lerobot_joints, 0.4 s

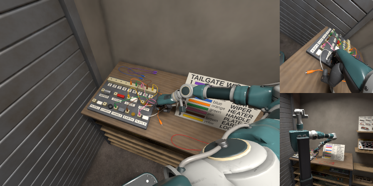R joints 27 81 -63 103 110 -29 -50, 396 -309 947, -7 7 -100, 68 74 0, 12, tips 17 28 106, 18 66 108, 6 43 74, -10 40 66, -21 39 60. Torso joints 879. Base. Head -25 52. Camera 119 -38 1594, 56 -26 -79, -42 -91 0
{"j1.pos": 26.7, "j2.pos": 81.1, "j3.pos": -63.3, "j4.pos": 102.6, "j5.pos": 109.9, "j6.pos": -29.0, "j7.pos": -50.3, "grip.pos": 12, "thumb_x.pos": 17.4, "thumb_y.pos": 28.1, "thumb_z.pos": 106.2, "index_x.pos": 17.8, "index_y.pos": 66.1, "index_z.pos": 107.8, "middle_x.pos": 6.4, "middle_y.pos": 43.4, "middle_z.pos": 74.2, "ring_x.pos": -9.6, "ring_y.pos": 40.2, "ring_z.pos": 65.8, "little_x.pos": -21.4, "little_y.pos": 39.1, "little_z.pos": 59.5, "t1.pos": 879.1, "forward.pos": 0.0, "left.pos": 0.0, "turn_left.pos": 0.0, "pan.pos": -25.0, "tilt.pos": 51.9}

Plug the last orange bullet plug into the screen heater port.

{"j1.pos": 33.2, "j2.pos": 66.9, "j3.pos": -64.1, "j4.pos": 83.0, "j5.pos": 118.0, "j6.pos": -56.7, "j7.pos": -75.6, "grip.pos": 12, "thumb_x.pos": 17.3, "thumb_y.pos": 28.2, "thumb_z.pos": 106.2, "index_x.pos": 17.8, "index_y.pos": 66.4, "index_z.pos": 107.6, "middle_x.pos": 6.5, "middle_y.pos": 43.4, "middle_z.pos": 74.3, "ring_x.pos": -9.6, "ring_y.pos": 40.3, "ring_z.pos": 65.3, "little_x.pos": -20.8, "little_y.pos": 39.5, "little_z.pos": 59.0, "t1.pos": 878.1, "forward.pos": 0.2, "left.pos": 0.1, "turn_left.pos": 0.0, "pan.pos": -25.0, "tilt.pos": 51.9}
